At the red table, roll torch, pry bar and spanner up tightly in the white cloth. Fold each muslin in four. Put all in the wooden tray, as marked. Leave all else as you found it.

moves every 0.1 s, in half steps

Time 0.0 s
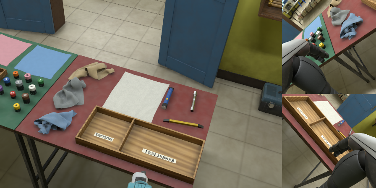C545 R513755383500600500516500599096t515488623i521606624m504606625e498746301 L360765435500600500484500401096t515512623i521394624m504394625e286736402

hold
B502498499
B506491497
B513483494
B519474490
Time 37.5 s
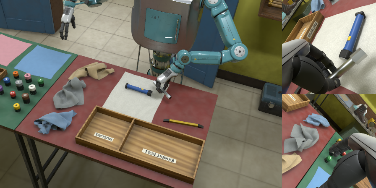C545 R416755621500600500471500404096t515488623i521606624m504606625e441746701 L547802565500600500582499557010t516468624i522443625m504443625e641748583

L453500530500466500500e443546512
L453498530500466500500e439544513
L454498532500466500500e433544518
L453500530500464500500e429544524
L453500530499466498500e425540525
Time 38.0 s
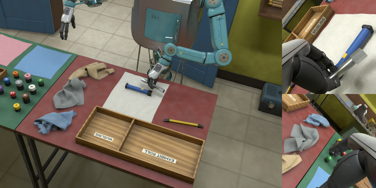C545 R416755621500600500471500404096t515488623i521606624m504606625e441746701 L534802573500600501560499580010t516468624i522443625m504443625e624760587

L454502532499466498500e425536527
L454502532498466501500e424530530
L456508528498468501500
L458516524500474500500
L465526520499484498500
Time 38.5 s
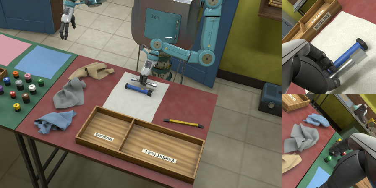C545 R416755621500600500471500404096t515488623i521606624m504606625e441746701 L522805580500600500536500593010t516468624i522443625m504443625e605767595

L471530515
L483520508500500500500
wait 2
L500500500
hold
L500502500
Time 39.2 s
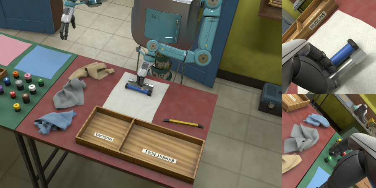C545 R416755621500600500471500404096t515488623i521606624m504606625e441746701 L519808582500600500535500594010t516468624i522443625m504443625e601769598

L500506500
L500510500
L500510500
L500510500
L500510500
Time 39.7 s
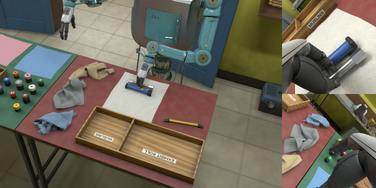C545 R416755621500600500471500404096t515488623i521606624m504606625e441746701 L519811582500600500535500594010t516468624i522443625m504443625e601769598

L500510500
L500512500
L500508500
L500504500
L500500500
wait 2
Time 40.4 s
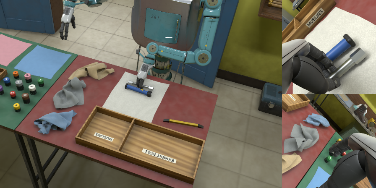C545 R416755621500600500471500404096t515488623i521606624m504606625e441746701 L519812582500600500535500594010t516468624i522443625m504443625e602769599

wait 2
L500500500
Lt501487496i498507497m500505498
Lt500499500i500501500m500501500
Lt500501500i500499500m500499500
Lt500501500i501498500m500498500
Lt500501500i500498500m500497500
Lt500502500i500498500m500497500
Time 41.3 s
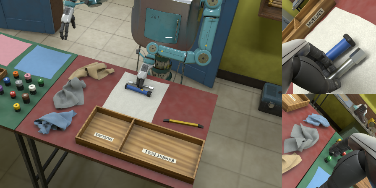C545 R416755621500600500471500404096t515488623i521606624m504606625e441746701 L519812582500600500535500594015t516471624i522440625m504441625e602769599

hold
Lm500498500
Lt500499500
hold
hold
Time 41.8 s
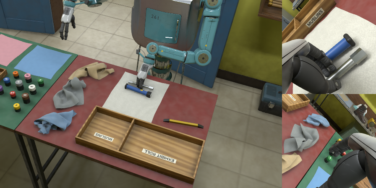C545 R416755621500600500471500404096t515488623i521606624m504606625e441746701 L520812582500600500535500594017t516472624i522439625m504439625e602769599

hold
hold
L506480501i500499500m500499500
L510458500t500500499m500498500
L518450491500498500500i500497500m500497500
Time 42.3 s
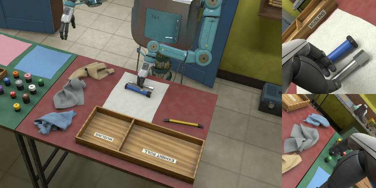C545 R416755621500600500471500404096t515488623i521606624m504606625e441746701 L521808582500600500535500594018t516471624i522439625m504438625e602769598

L528452480t500501500i500496500m500496500
L540466463500496500500i499497500
L548480445500494500500t499502501i499497500
L555492435500494500500e551482471
L559498429500494500500t500502500i500498500m500499500e556478470
